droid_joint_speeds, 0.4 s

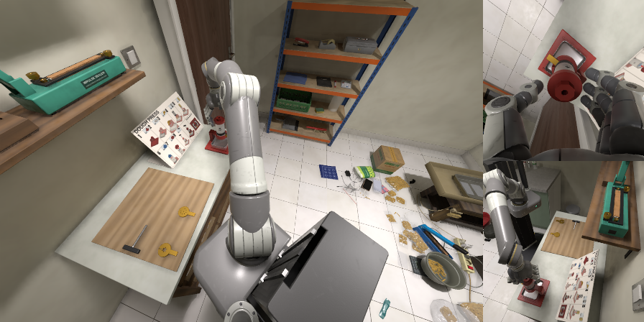R joints 41 48 19 62 -39 85 -109, 652 -365 1016, 0 -1 -100, 49 87 0, 76, tips 0 -51 176, 30 48 178, 0 49 178, -30 48 178. Torso joints 764. Base. Camera -7 103 1626, 44 -43 -79, -71 -71 0

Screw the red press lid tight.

[0.15, 0.06, 0.31, -0.02, -0.25, 0.05, -1.74, 0.50, 0.000, 0.000, 0.000, 0.000, 0.000, 0.000, 0.000, 0.000, 0.000, 0.000, 0.000, 0.000, 0.001, 0.000, 0.000, 0.000]
